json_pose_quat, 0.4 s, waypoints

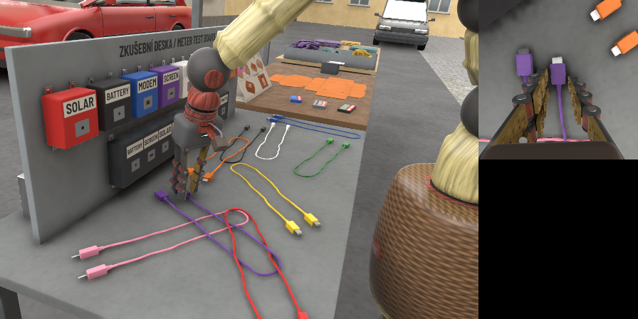R 675 61 34, 15 -17 -97, -73 -69 1, 27. Base. Camera 539 814 435, 3 -92 -39, -99 -7 8
{"arm": {"position": [0.675, 0.061, 0.034], "rotation": [0.049, 0.912, -0.393, 0.104], "gripper": 0.027}, "base": [0.000, 0.000, 0.000]}

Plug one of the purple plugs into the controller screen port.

{"arm": {"position": [0.675, 0.061, 0.022]}}
